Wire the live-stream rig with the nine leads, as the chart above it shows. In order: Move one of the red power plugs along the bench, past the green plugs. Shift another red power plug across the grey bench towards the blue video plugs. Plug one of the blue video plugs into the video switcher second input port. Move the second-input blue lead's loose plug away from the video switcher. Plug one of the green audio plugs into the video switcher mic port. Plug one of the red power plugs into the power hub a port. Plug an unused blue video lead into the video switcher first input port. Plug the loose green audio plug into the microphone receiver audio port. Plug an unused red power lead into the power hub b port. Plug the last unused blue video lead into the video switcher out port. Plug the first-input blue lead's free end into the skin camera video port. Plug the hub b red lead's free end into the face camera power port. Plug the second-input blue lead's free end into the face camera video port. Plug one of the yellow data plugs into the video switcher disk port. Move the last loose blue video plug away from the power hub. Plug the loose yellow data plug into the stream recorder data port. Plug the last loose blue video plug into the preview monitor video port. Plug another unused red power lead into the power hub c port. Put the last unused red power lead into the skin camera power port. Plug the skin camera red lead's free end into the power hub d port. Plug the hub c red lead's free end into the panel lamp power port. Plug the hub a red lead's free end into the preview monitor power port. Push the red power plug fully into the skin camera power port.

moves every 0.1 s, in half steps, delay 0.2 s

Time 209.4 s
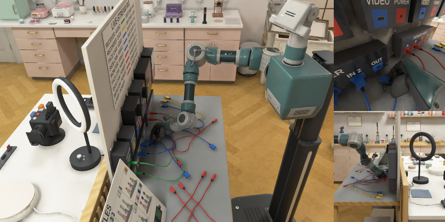C536 R477739520448580469450500587010t517529623i516564624m507544573r490540565l479539559e533649573

R503498501i502483494m500500497r500500497l501500498
Rt500516494i502484494m500500497r500500497l500500498
R502498499t500514495i502486495m500500497r500500497l500500498
Rt499507498i501493498m500500497l500500498
Rt499505499i500494499m500500497r500501497l500501498
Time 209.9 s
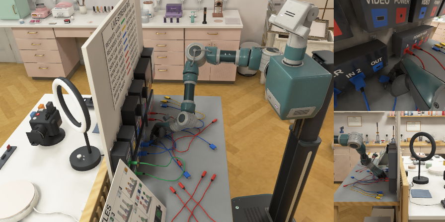C536 R477739521448580470450500587005t517533623i516562624m507544569r490540561l479539555e533649573

Rm500500497l500501498
Rt500508498i501492498m500500497
hold
R504498498t500509498i501491498m500501499r499501499l500501499
R504496498
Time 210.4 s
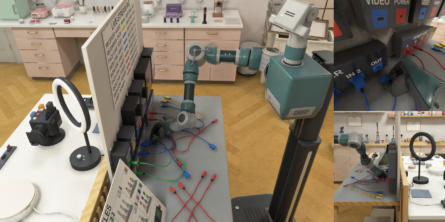C536 R477738521448580470450500587006t516532623i516562625m507544564r490541557l479540552e533649573

R507494497
R514494496r500502499
R518492497
R518488497501502502500
R516486496501508502500
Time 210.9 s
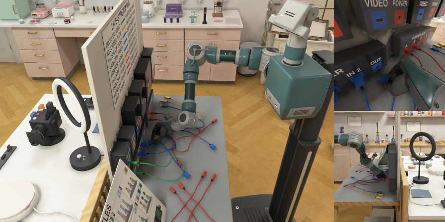C536 R479738521448580470450500587007t516532624i515563625m507545563r490542556l478541551e533648573

R512488493500516500500
R513486490500524500500
R515482489500530500500
R516480491501534502500
R513482490501534502500e491504463
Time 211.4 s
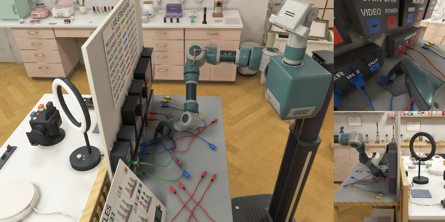C536 R482735520445580476460500591007t516532624i515563625m507545563r490543556l478541551e532648571

R507484491500534500500
R502484490500534500500
R501488491501532502500
R499490492501528502500
R500492494500524500500
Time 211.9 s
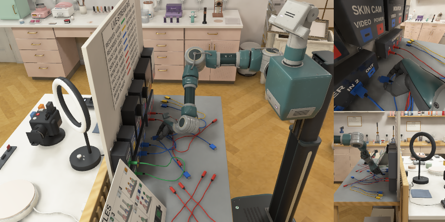C536 R484730519440579494490500599007t516532624i515563625m507545563r490543556l478541551e531650562

R500494496500518500500
R501496497
hold
hold
R488498498504504505500
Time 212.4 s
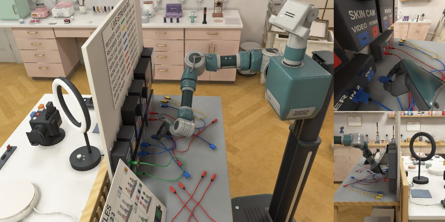C536 R483729518439579505509500600007t516532624i515563625m507545563r490543556l478541551e530652557

R478496498508508508500
R473498498
R476498499502502504500t502508498
R484500502501500502500
R490500502
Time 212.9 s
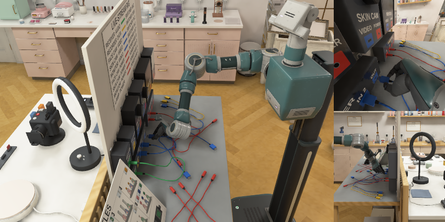C536 R478728518437577510512497599007t516532624i515563625m507545563r490543556l478541551e530653553

R494498500
R496498502501500502500t501509498i502490497
Rt501512497i502487496
Rt502514496i502485495
Rt503517495i503483494
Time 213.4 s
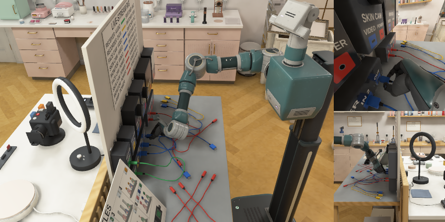C536 R476728519436576511512496599007t516532624i515562625m507545563r490543556l478541551e530653552

Rt504519493i504481492
Rt504521492i504479491
R499500498
R500500496
R498498496i503480492
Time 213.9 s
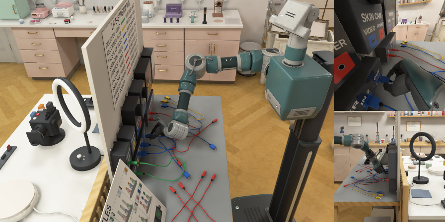C536 R476728519436576511512496599006t516532624i517561624m507545563r490543556l478541551e530653552

R497498499
hold
hold
R504498498
R510498498
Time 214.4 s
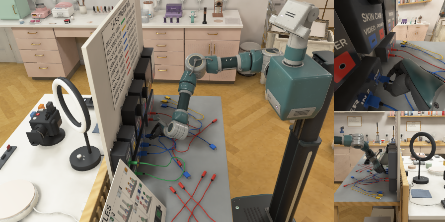C536 R476728518436576511512496599006t517532624i517561624m507545563r490543556l478541551e530654552

R510498498
R508498499t502514495i501486495m500500499l500501500
Rt502508498i500492498
hold
hold
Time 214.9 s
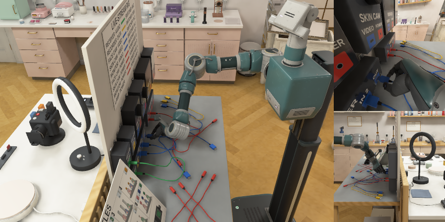C536 R477728518436576511512497599006t517532624i516561625m507545563r490543556l478542551e530653553

R501500497502496495500
R499500498503492492500
R496498500502492495500
R494498500501496497500
R496500500500500500500
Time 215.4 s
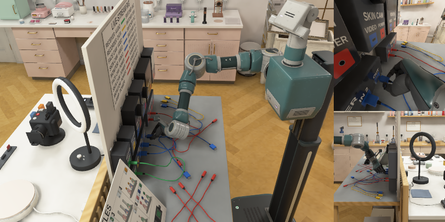C536 R477728518438578509509495599007t518532624i516562625m507545562r490543556l478542551e530653553

R496500500500500504500
Rt500511497i501489496m500500501
R498498501t501514496i502487495
Rt502516495i503485495
Rt503519494i503483494
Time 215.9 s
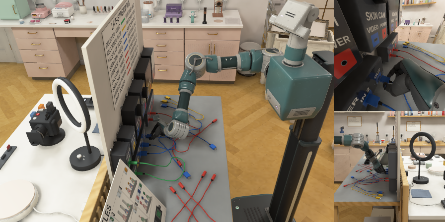C536 R476729518437577509507495600007t517532624i515562625m507545562r490543556l478542551e530653553

Rt503522492i504480492
R499498498
R498498496t503522492i503478492
Ri502478491
hold
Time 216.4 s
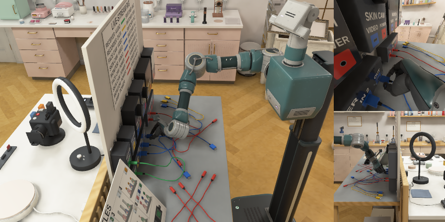C536 R476728519437577509508495600006t517533624i518562625m507545563r490543556l478542551e530653553

hold
R497498499
hold
hold
R502498499
R506498498
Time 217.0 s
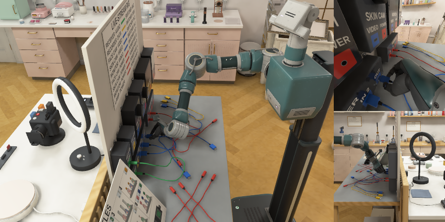C536 R476728518437578509508495600006t517532624i517562625m507545563r490543556l478542551e530653553

R506498498
R505498496t502519494i501481493
R505498496t502512497i500488496m500500499
Rt502509497i500491497
hold
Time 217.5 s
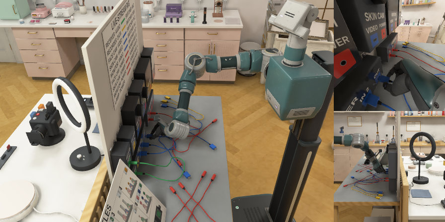C536 R477728518437577509508495600006t518532624i516562625m507545563r490543556l478542551e530653553

Rt500510497
hold
hold
hold
R502500499500496500500
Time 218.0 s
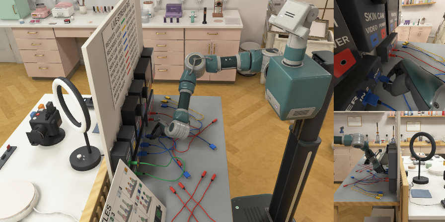C536 R477728518437577509507495600007t518532624i516562625m507545562r490543556l478542551e530653553

R502500499500492500500
hold
R499498498
R497498499
R496498500
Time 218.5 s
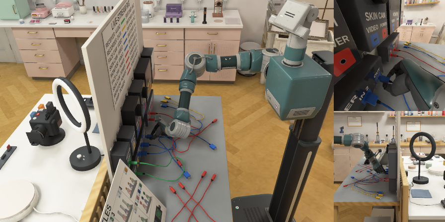C536 R477728518437577506504495600007t518532624i516562625m507545562r490543556l478542551e530652554

R497498499
hold
R499500498t500512497i502488496m500500501
Rt500514496i502486495
Rt501517495i503483494
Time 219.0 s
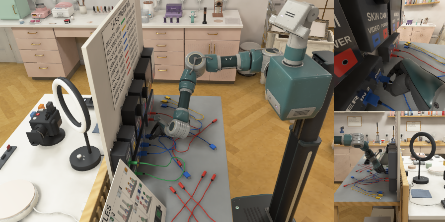C536 R476728518437577507504495600006t517532624i515562625m507545562r490543556l478542551e530652554

Rt502519493i503481493
Rt502521492i504479492
Rt502522491i504478491
Rt502522492
Rt502521492
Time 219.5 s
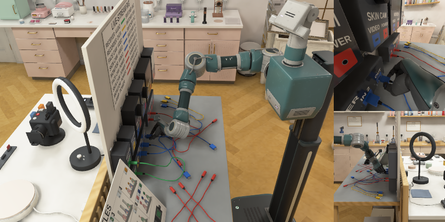C536 R476728518437577507504495600005t517533624i516562625m507545563r490543556l478542551e530652554

hold
hold
R501498502
hold
R500500500
R499500498
